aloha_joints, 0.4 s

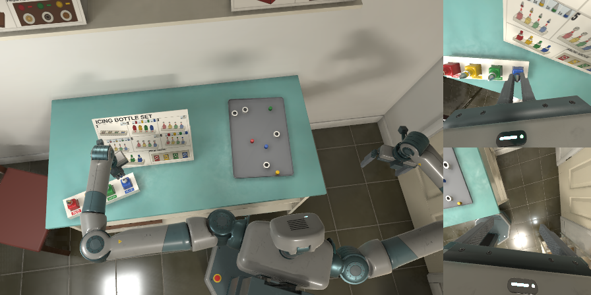R joints 115 58 -86 116 -66 107 -118, 480 -319 320, 0 0 -100, 0 -100 0, 128. L joints 76 120 -78 105 -83 88 -143, 207 742 149, 0 0 -100, 78 -63 0, 17. Torso joints 647. Base. Camera -121 212 1659, 36 8 -93, 27 -96 2
[1.318, 2.103, -1.354, 1.836, -1.448, 1.538, -2.503, 0.13, 2.003, 1.012, -1.496, 2.016, -1.160, 1.860, -2.068, 1.00, 0.647, 0.000, 0.000, 0.000]

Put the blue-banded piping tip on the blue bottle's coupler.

[1.323, 2.126, -1.391, 1.879, -1.455, 1.504, -2.488, 0.00, 2.004, 1.013, -1.496, 2.017, -1.160, 1.860, -2.068, 1.00, 0.647, 0.000, 0.000, 0.000]
